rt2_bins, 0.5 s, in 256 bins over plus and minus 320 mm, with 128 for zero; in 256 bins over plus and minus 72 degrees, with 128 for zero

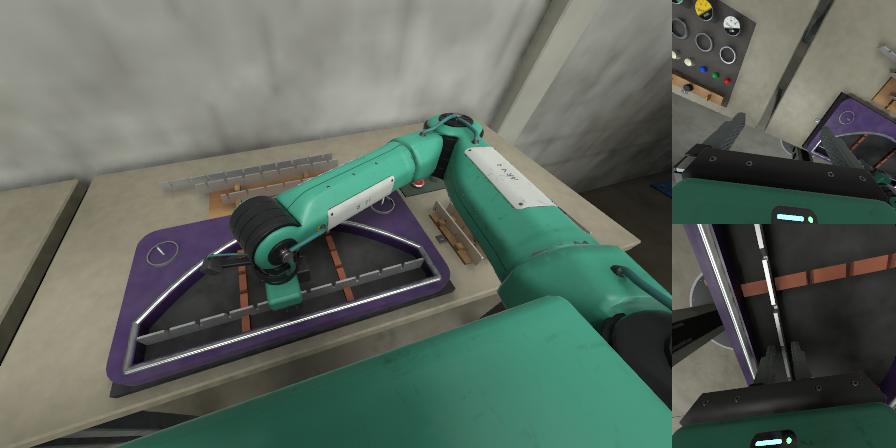R 338 7 893, 1 0 -100, 100 0 1, 22. L 500 539 1194, 0 0 -100, 30 -95 0, 110. Base. Head -17 50. Camera 128 -20 1348, 61 -19 -77, -29 -96 0

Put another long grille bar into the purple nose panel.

0 129 125 151 128 128 128 205 136 115 121 128 128 137 157 128 128 128 128 128
